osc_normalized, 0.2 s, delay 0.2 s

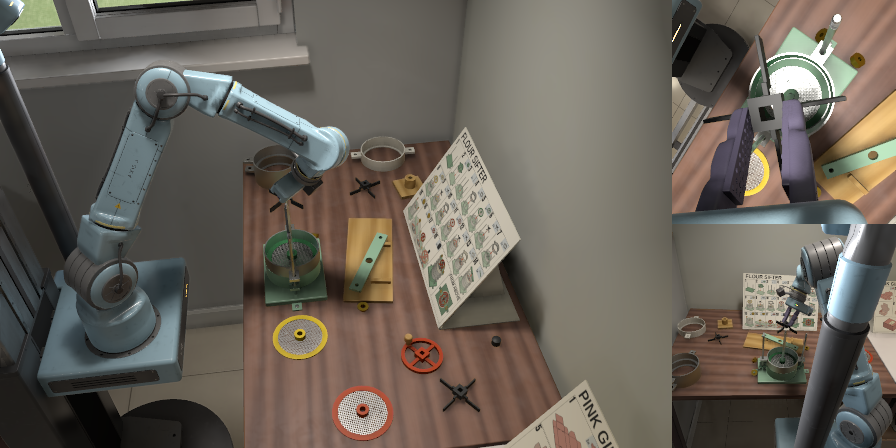R 464 170 268, -40 41 -82, 71 70 0, 21. Camera 468 -950 1153, 6 74 -67, 99 -12 -4

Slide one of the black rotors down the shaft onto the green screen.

[0.001, 0.000, -0.005, 0.000, 0.000, 0.000, 0.99]
